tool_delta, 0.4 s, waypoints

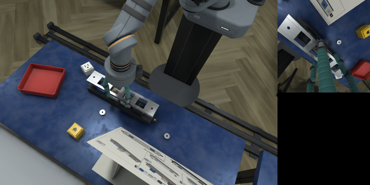R -21 661 354, 0 100 -1, -49 -1 -87, 81. Camera 751, 7 87 48, 100 -8 0

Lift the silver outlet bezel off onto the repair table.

R581490474500500500488
